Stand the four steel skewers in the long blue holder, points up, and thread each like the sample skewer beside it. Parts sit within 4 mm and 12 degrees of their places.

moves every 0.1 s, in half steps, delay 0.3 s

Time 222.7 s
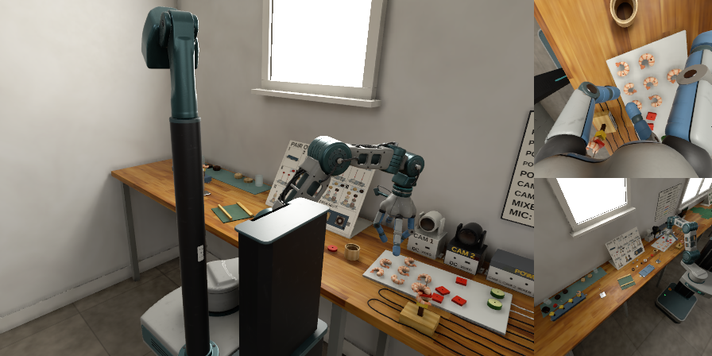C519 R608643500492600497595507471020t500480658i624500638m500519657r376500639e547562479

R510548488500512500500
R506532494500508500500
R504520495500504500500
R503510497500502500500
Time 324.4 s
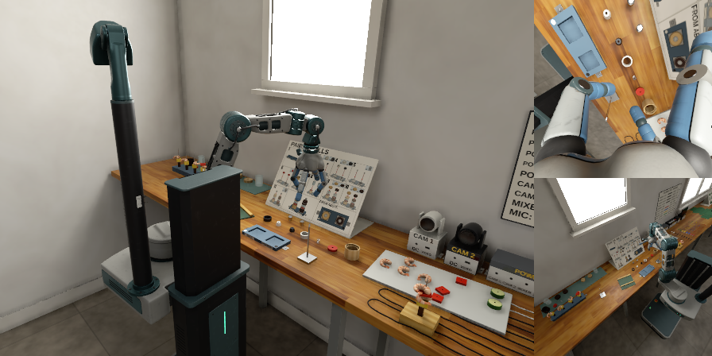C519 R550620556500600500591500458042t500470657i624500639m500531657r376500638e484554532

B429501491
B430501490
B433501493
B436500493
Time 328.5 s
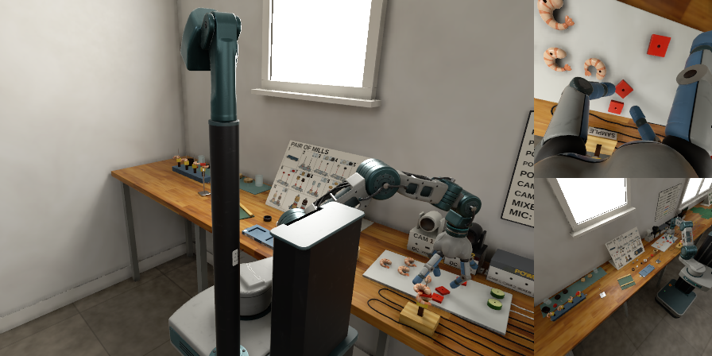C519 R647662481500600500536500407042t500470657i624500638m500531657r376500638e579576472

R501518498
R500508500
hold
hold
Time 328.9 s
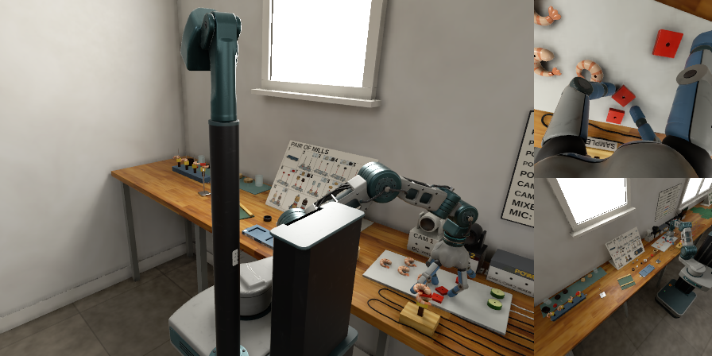C519 R647669481500600500536500407042t500470657i624500638m500531657r376500638e580578473

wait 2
Rt500504500m500495500
hold
R500502500t500504500
Rt500504500m500495500
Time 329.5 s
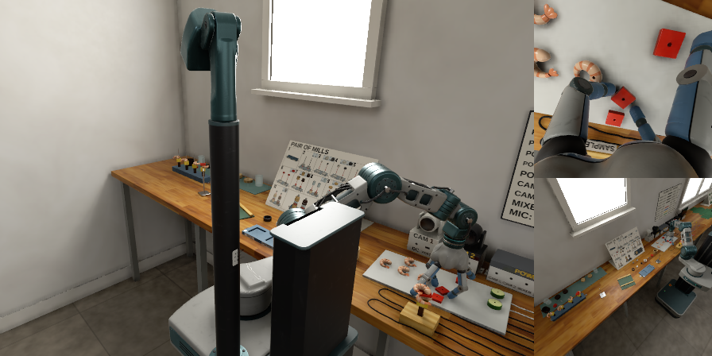C519 R647670481500600500536500407038t500472657i624500638m500529657r376500638e580578473

Rt500501500m500498500
Rt500502499i498500502m500495498r502500502
Rt500503499i496500503m500495498r504500504
Ri495500504r505500504
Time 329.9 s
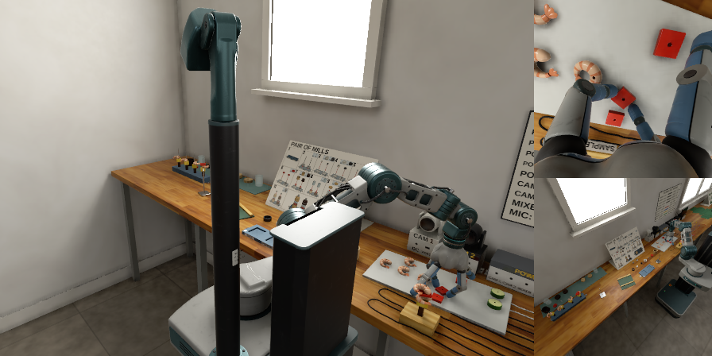C519 R647670481500600500536500407030t500475657i624500638m500524657r376500638e580578473

Ri495500504m500497499r504500504
Ri493500505r503500503
Ri494500505r505500504
R500498500i495500504r502500502
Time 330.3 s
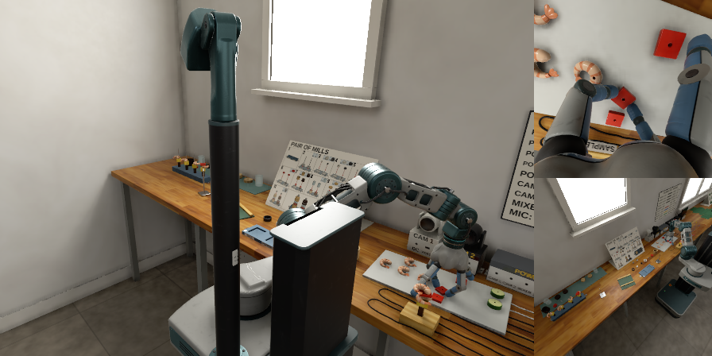C519 R647670481500600500536500407028t500476657i618500643m500523657r381500643e580578473

R498480499i497500502
R495458503
R483438515
R466428529500502500500
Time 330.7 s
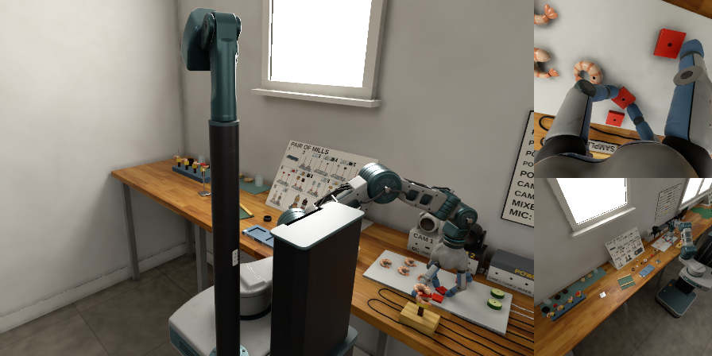C519 R647669481500600500536500407028t500476657i613500647m500523657r384500645e579578473

R446430544
R435438553499504502500e441448521
R430444558499504502500e438454523
R430444556499504502500
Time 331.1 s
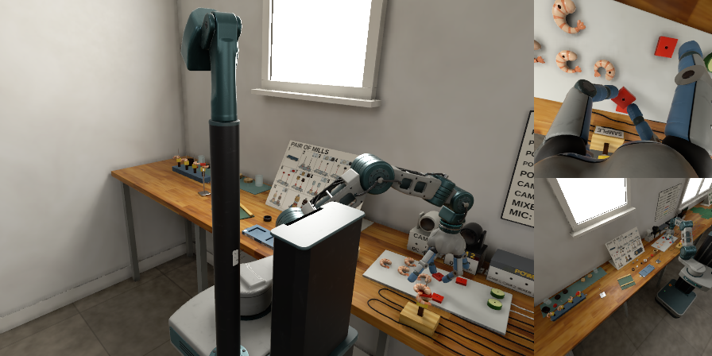C519 R638654488501600500535500406028t500476657i612500648m500523657r383500645e571569476

R427444559499504502500
R427444559499504502500
R430446558
R430444558501504503500
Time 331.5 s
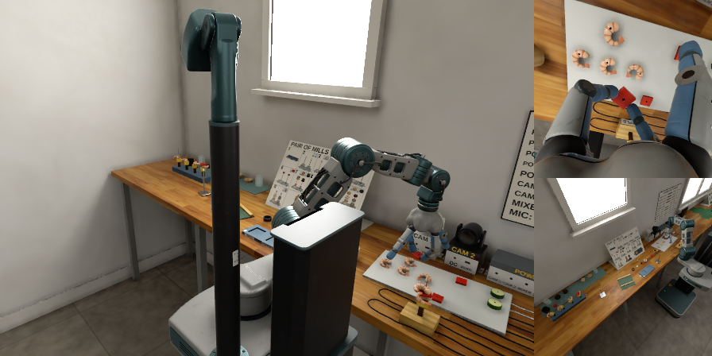C519 R623642500501600500532499405028t500476657i612500648m500523657r383500645e557560481

R430444558
R430444558499504502500
R431446558
R432448556500504500500
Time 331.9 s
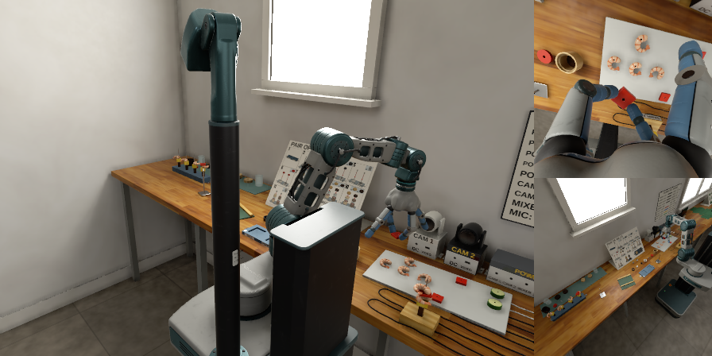C519 R611632510500600500530500404028t500476657i612500648m500523657r383500645e544555485

R439452548500504500500
R447458542
R460468536499502502500
R468476528
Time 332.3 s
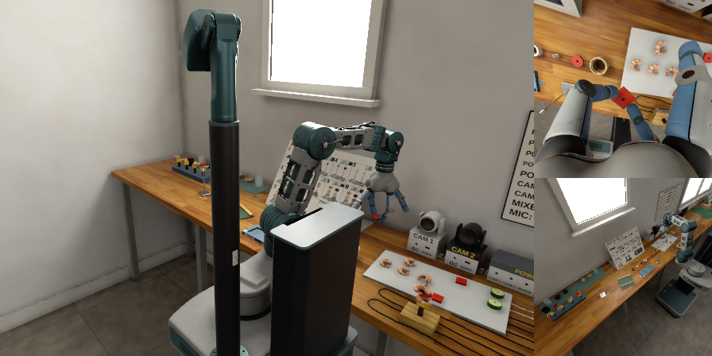C519 R597621522501600500527500404028t500476657i612500648m500523657r383500645e533552488

R478482518
R486488510
R492494504
hold
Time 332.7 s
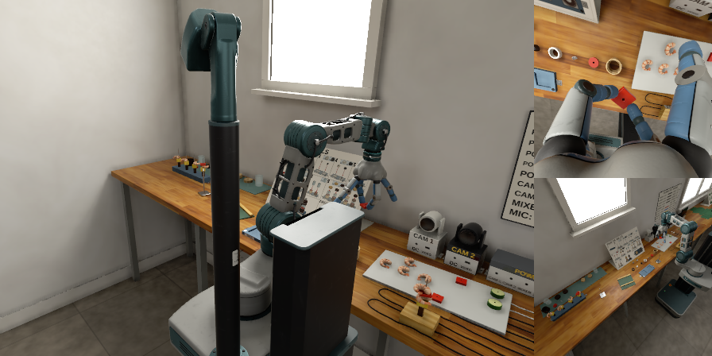C519 R590615528500600500526500403028t500476657i612500648m500523657r383500645e528552490

hold
hold
B501500500
B504500500
R499500502 B508500500
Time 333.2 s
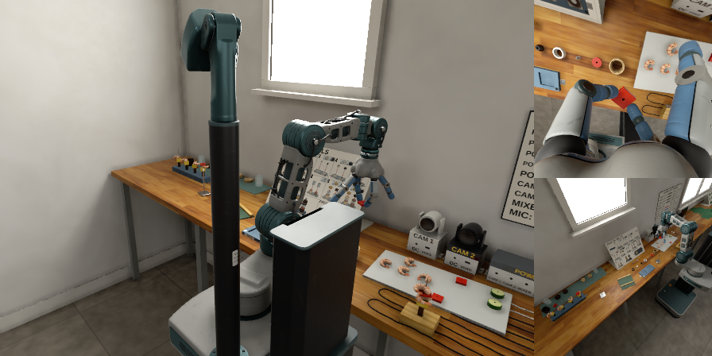C519 R589614528500600500526500403028t500476657i612500648m500523657r383500645e528552490

B512500500
B517500500
B521500500
B525500500
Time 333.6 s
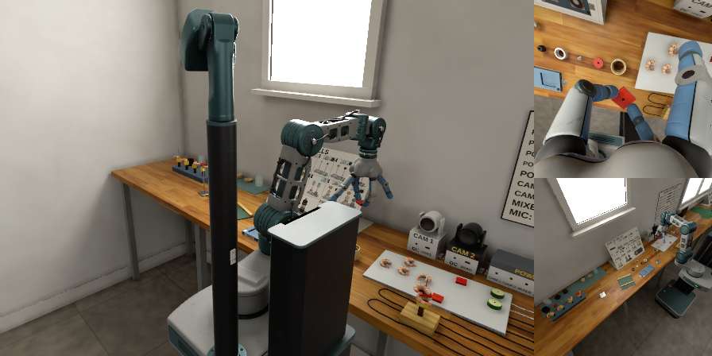C519 R586614531500600500526500403028t500476657i612500648m500523657r383500645e526552492

B529500500
B533500501
B537500501
B541500500
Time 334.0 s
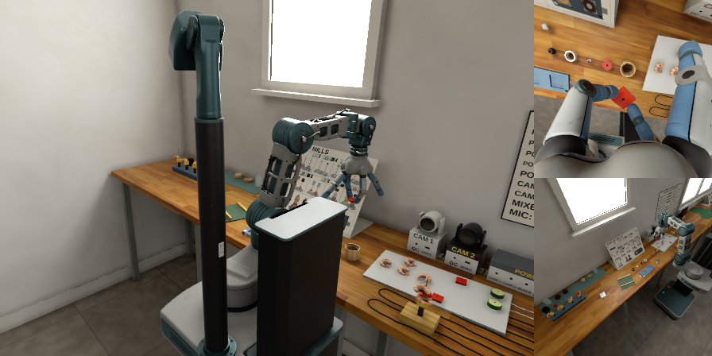C519 R579614538500600500526500403028t500476657i612500648m500523657r383500645e518552500

B545500500
B548500500
B551500500
B554500500
